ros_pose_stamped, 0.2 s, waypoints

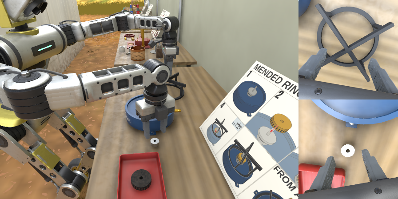R 562 -132 61, 0 0 -100, 76 64 0, 50. L 550 253 124, 0 0 -100, -30 95 0, 78. Base. Camera 644 -583 458, -19 84 -51, 98 22 -1
right_pose: {position: {x: 0.5617, y: -0.1321, z: 0.0607}, orientation: {x: 0.421, y: 0.907, z: 0.000, w: 0.001}}
right_gripper: {position: 0.0501}
left_pose: {position: {x: 0.5497, y: 0.2530, z: 0.1238}, orientation: {x: 0.154, y: -0.988, z: 0.000, w: 0.001}}
left_gripper: {position: 0.0781}
base: {forward: 0.0000, left: 0.0000, turn_left: 0.000}

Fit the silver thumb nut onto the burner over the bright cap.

right_pose: {position: {x: 0.5614, y: -0.1327, z: 0.0281}, orientation: {x: 0.418, y: 0.909, z: -0.001, w: 0.002}}
left_pose: {position: {x: 0.5498, y: 0.2527, z: 0.1241}, orientation: {x: 0.150, y: -0.989, z: -0.002, w: 0.001}}
base: {forward: -0.0006, left: 0.0000, turn_left: 0.000}
